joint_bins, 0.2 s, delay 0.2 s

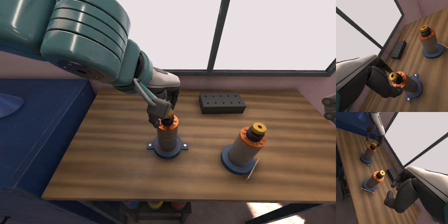R joints 155 92 -97 141 111 -85 26, 334 -284 1075, 0 0 -100, 87 50 0, 5, tips 18 33 106, 18 62 107, 6 44 74. L joints 140 27 -105 127 82 -59 74, 423 13 1016, 0 0 -100, -84 54 0, 31, tips 15 -16 124, 14 -81 125, 6 -43 74. Torso joints 213. Base. Head 1 46. Camera 190 1 1267, 69 1 -72, 2 -100 0

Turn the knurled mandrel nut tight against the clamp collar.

128 129 128 128 128 128 127 13 128 128 128 128 128 128 128 128 128 129 122 129 128 128 126 135 77 128 128 128 128 129 128 128 128 128 128 128 128 128 128 128
